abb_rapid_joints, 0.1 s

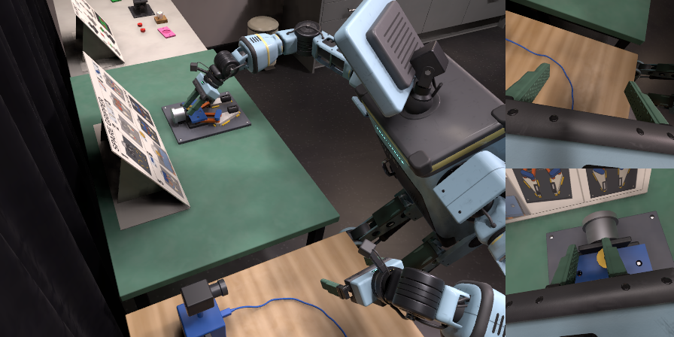R joints 134 69 -111 84 -90 37 5, 664 -489 75, 70 10 -70, 18 -98 4, 35. L joints 66 88 -21 121 127 -70 136, 413 308 160, 18 -68 -71, -97 -26 0, 110. Torso joints 356. Base. Camera 740 711 938, -18 -69 -70, -97 24 1
T_ROB_R: MoveAbsJ [134.3,69.2,-111.5,84.0,-90.2,36.9,5.4], vmax, fine, tool0;
T_ROB_R: g_MoveTo 35.3;
T_ROB_L: MoveAbsJ [66.4,87.9,-21.5,120.9,126.5,-70.0,135.7], vmax, fine, tool0;
T_ROB_L: g_MoveTo 110.0;
Set_torso [356.3];
Set_base [0.0,0.0,0.0];

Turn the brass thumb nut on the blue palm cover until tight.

T_ROB_R: MoveAbsJ [133.0,68.9,-111.3,81.8,-87.6,36.7,2.5], vmax, fine, tool0;
T_ROB_R: g_MoveTo 35.8;
T_ROB_L: MoveAbsJ [66.8,87.1,-21.3,120.8,125.8,-70.6,136.4], vmax, fine, tool0;
